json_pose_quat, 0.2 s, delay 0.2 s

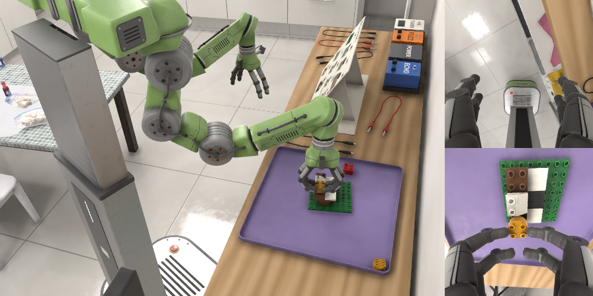R 339 -480 85, -14 -10 -98, 59 -81 0, 25, tips 18 -22 131, 18 20 130, -18 14 129, -18 -14 129. L 581 51 107, 0 0 -100, 0 -100 0, 126, tips 18 74 147, 18 -74 147, -18 -74 147, -18 74 147. Base. Camera -465 -1054 1068, 48 60 -64, 73 -67 -9
{"right": {"position": [0.339, -0.480, 0.085], "rotation": [0.028, 0.948, 0.307, -0.084], "gripper": 0.025, "thumb": [0.018, -0.022, 0.131], "index": [0.018, 0.020, 0.130], "middle": [-0.018, 0.014, 0.129], "ring": [-0.018, -0.014, 0.129]}, "left": {"position": [0.581, 0.051, 0.107], "rotation": [0.000, -1.000, 0.000, 0.001], "gripper": 0.126, "thumb": [0.018, 0.074, 0.147], "index": [0.018, -0.074, 0.147], "middle": [-0.018, -0.074, 0.147], "ring": [-0.018, 0.074, 0.147]}, "base": [0.000, 0.000, 0.000]}

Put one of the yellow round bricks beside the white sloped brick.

{"right": {"position": [0.338, -0.479, 0.082], "rotation": [0.029, 0.947, 0.308, -0.084], "gripper": 0.011, "thumb": [0.018, -0.019, 0.130], "index": [0.018, 0.015, 0.128], "ring": [-0.018, -0.015, 0.129]}, "left": {"position": [0.580, 0.051, 0.107]}}
